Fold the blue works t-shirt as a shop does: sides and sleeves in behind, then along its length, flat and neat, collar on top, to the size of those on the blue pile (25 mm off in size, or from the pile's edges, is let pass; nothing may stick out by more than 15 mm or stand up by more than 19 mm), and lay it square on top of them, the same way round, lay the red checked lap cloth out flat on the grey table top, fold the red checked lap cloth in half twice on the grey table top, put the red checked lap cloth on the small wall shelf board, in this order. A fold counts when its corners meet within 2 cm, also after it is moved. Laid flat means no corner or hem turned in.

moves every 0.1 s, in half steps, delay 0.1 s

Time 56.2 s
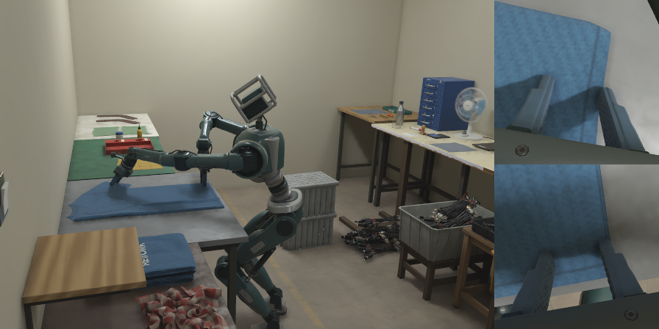C518 R443717837500600500471500596046e446643909 L326716827443581514524500597045e424668784

hold
hold
R500506500500500500494 L500510497500500497494
hold
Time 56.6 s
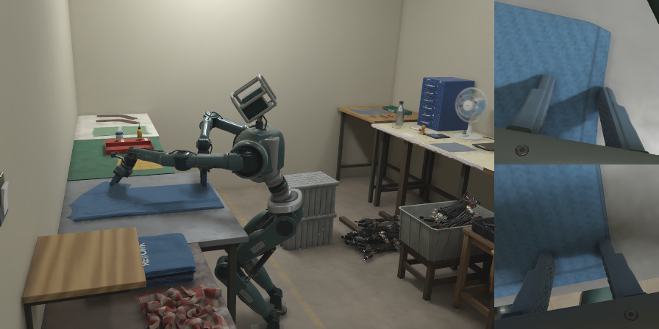C518 R443717837500600500471500596046e446643909 L326716827443581515524500597045e424668784

R501506498 L500510497498500499500
hold
R500506500501500498494 L498510496498500499494
hold
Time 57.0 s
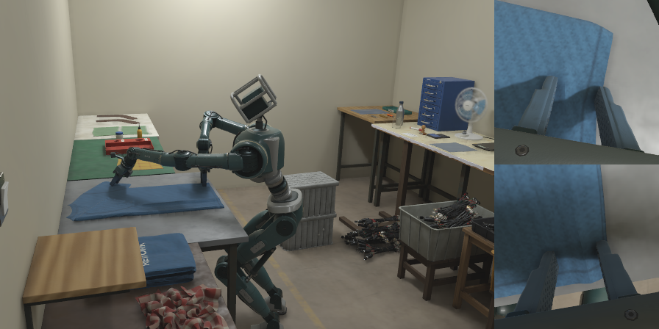C518 R443717837500600500471500596036e446643909 L326716827443581515525499597035e424668784

R500506500
L498512496
R500506500500500500494 L498512496498498499494
R501506498
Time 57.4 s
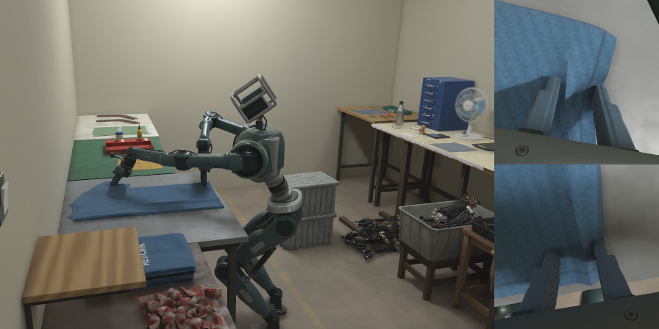C518 R443717837500600500471500596030e446643909 L326716826443581515525499597029e424668785

L501510496
hold
R500506500500500500494 L499512494498500499494
hold
